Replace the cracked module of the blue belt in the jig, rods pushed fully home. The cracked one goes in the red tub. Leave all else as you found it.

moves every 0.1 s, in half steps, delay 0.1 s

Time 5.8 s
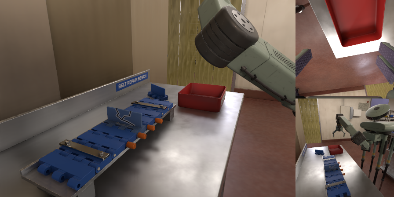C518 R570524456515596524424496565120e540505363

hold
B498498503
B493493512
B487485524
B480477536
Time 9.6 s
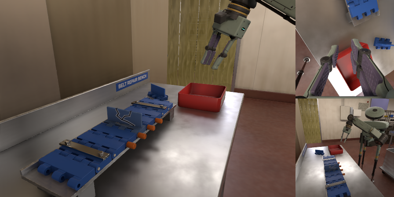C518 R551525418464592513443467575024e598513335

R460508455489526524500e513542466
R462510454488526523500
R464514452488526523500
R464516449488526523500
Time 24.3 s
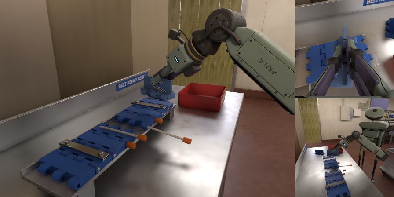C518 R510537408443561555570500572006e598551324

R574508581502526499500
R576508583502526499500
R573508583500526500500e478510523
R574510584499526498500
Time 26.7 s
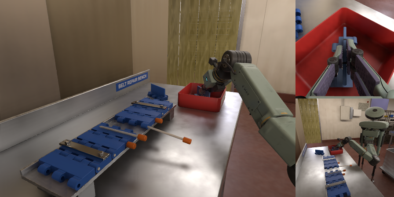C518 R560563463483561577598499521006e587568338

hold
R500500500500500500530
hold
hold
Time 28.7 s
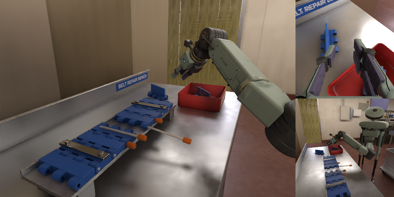C518 R531546470467562571590500543036e578550349

R424522524500482500500
R447514517500486503500
R474508509
hold
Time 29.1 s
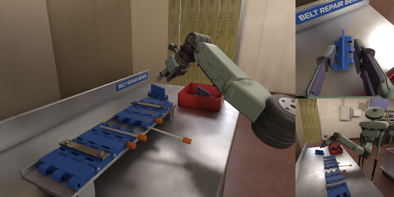C518 R517550475459562567585500553036e574549358

hold
hold
R492520512
R483540524
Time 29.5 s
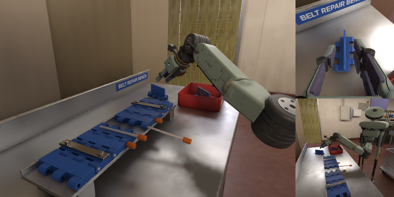C518 R516551475458562567585500553036e574549358

R481550531
R482548528500498500500
R485540523
R490530516
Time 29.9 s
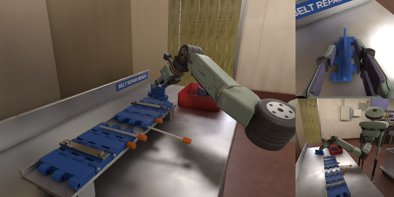C518 R513560481458562567585500553036e572554362

R496516508
hold
hold
R500500500
R500500500500500500464
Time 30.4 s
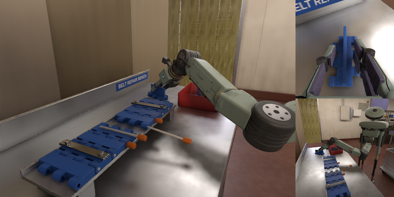C518 R511564483458562566584500554036e572555364

hold
R500500500
hold
hold
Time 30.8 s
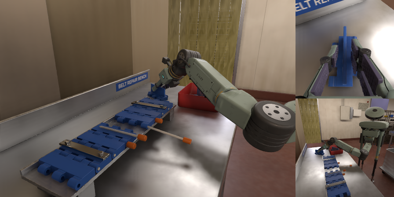C518 R511564483458562566584500554022e572555364

hold
hold
hold
R500496500
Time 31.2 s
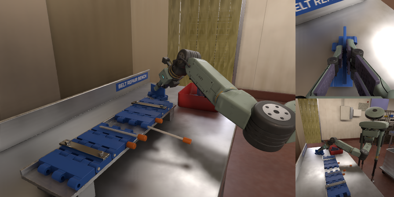C518 R511564483458562566584500554006e572555364

R500474500
R500448500
R500422500
R499404498
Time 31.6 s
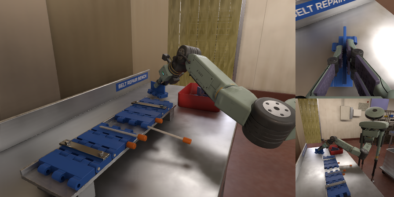C518 R511559483458562566584500554006e572552365

R496400485500498500500
R493406467500496500500
R485430437501490502500
R476456414501486502500
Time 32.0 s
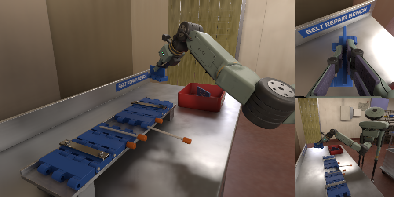C518 R510539480457562566584500555006e572540366

R470480398500486500500
R472494393500486500500e525512439
R472502393500484500500e527514439
R474502395500484500500e528512443
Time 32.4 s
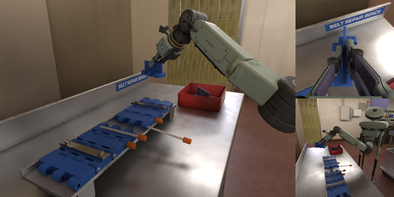C518 R505533459450561561577500563006e576539354

R472500393499484498500e529512448
R471498392500484500500
R471500395500484500500
R472500393500484500500
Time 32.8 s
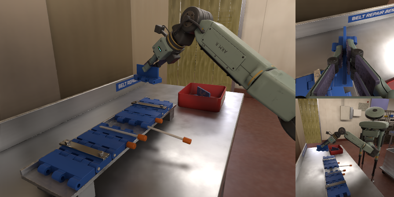C518 R499533436443561555569500572006e582542342

R474500392499484498500
R472500393500484500500
R472500393500484500500
R472500393500484500500
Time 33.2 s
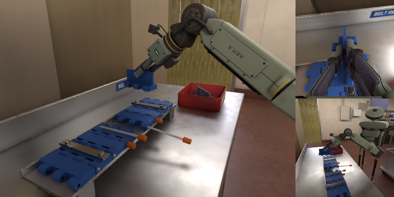C518 R493533413437561548560500580006e589543334

R472500393500482500500
R473504398498484501500
R477524412498486501500
R483544429500490500500
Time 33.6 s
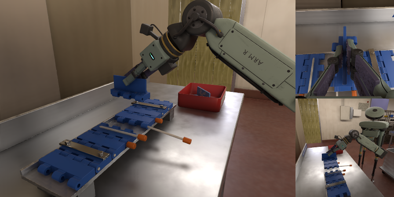C518 R487533390432561540551500586006e595544327

R490556459500494500500
R496558483
R500544497e503534497
R500524500
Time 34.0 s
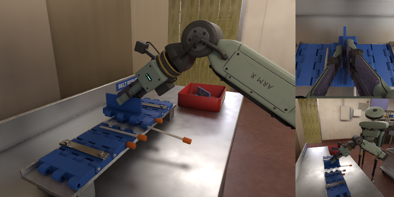C518 R484544380430561536546500589006e598551324

hold
R500504500
hold
R500500500
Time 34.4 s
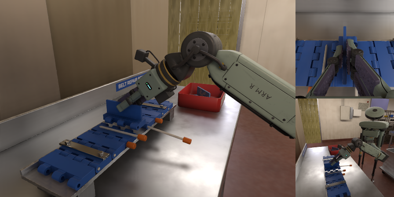C518 R484548380430561536546500589006e598554324

hold
R500502500500498500500
R502506499
R502510499
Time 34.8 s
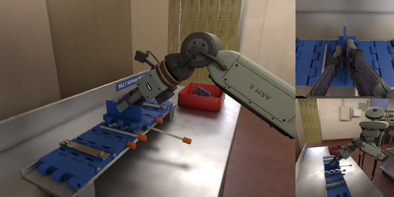C518 R484548380430562536545500589006e598554324

R500510500
R501510502
R501510502
R500510500
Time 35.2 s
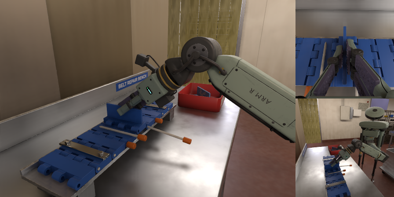C518 R484550380430562536545500589006e599555323

R500508500
R500508500
R500508500
R502506499
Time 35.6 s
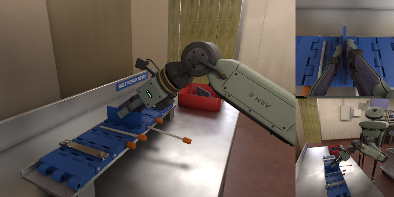C518 R484552380430562536545500589006e599557323

hold
hold
hold
R499502498500500500520
hold
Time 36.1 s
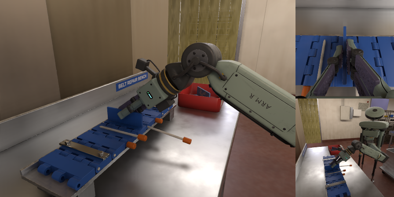C518 R485553380430562536545500589006e600557323

hold
hold
hold
hold
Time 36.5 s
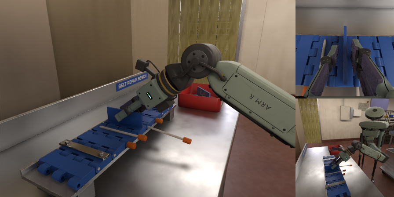C518 R484553380430562536545500589026e600557323

R509494495
R528482487
R548470476
R563464469
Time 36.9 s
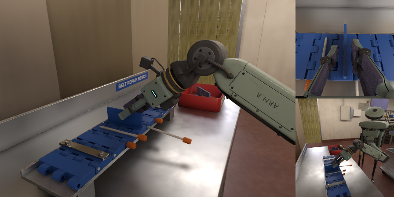C518 R488551378430561536545500589026e601557322

R573472466501502502500
R580486465504502505500
R586506469505502506500
R590520471506500511500
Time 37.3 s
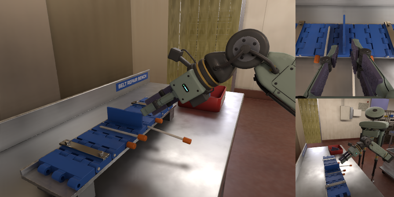C518 R504546371428559537546500589026e613559314

R589528473507500512500
R591532475507502512500
R580534478506502511500
R567542481505502509500
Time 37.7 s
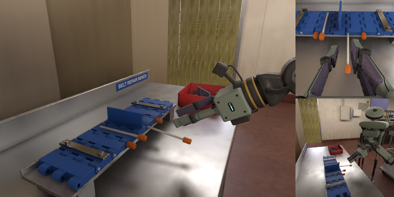C518 R524552365423550539545500589026e633574309

R541550490504502505500
R511558501
R491556508500500500500
R486544509
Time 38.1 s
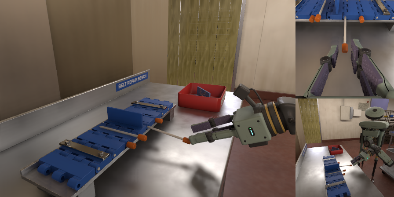C518 R530563363421546541546500589026e645588311

R489526506
Re495512507
hold
hold
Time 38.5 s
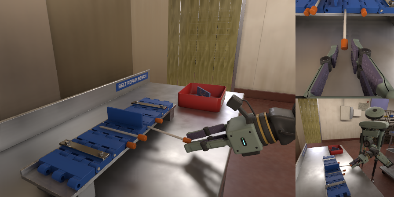C518 R528567364421546540546500589026e645593314

R500500500500500500482
hold
hold
hold
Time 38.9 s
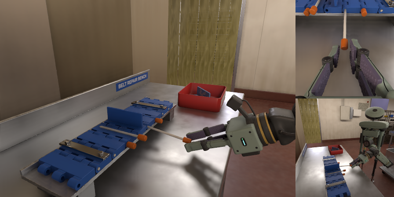C518 R528567364421546540546500589017e645593314

hold
hold
R500498500
R500494500498500494500
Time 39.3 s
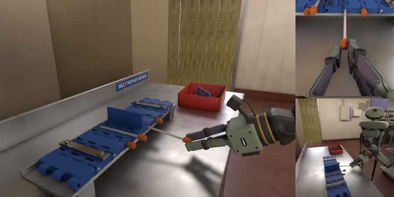C518 R528567364421546541546500589013e645593314

R500488500495500491500
R502486499494500489500
R499484498495500488500
R496486501495500491500
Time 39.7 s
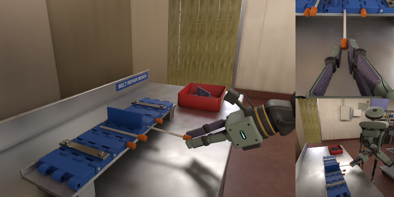C518 R529565364424552539546500589013e642587311

R491490505496500493500
R487496506
R482498510
R475500513
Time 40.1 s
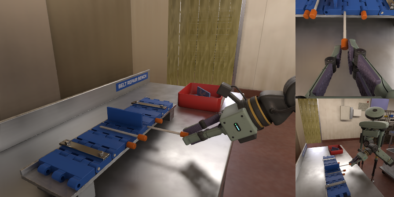C518 R526563365427557538546500589013e638581310

R467500517
R461500522
R457500523
R454500522
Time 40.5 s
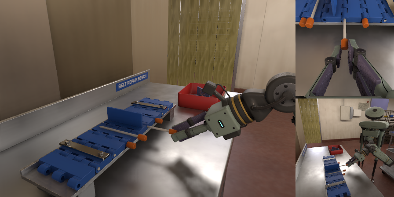C518 R519563369427557538546500589013e631579311

R454502522
R457502523
R462500520
R475500513
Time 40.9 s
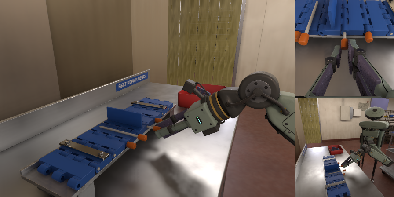C518 R509563374427557538546499589013e622576313

R484498508
R489498506
R491500505
hold
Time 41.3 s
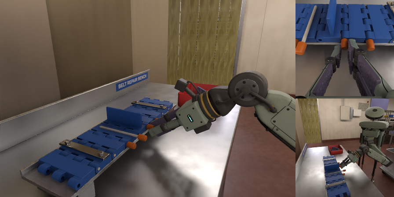C518 R505563376427557538546500589013e618574315

hold
R498500501500500500511
hold
hold
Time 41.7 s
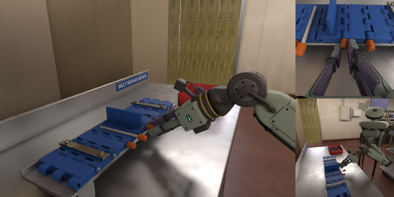C518 R505563376427557538546500589015e618574315

hold
R501498502
R507482496
R515464490
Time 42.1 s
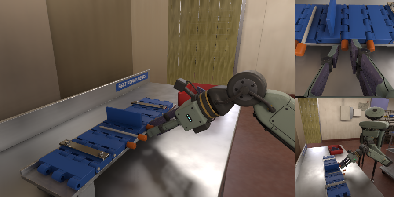C518 R505563376427557538546500589024e618574315

R519452479
R517452470501500504500
R505466449505500512500
R491486432510500518500
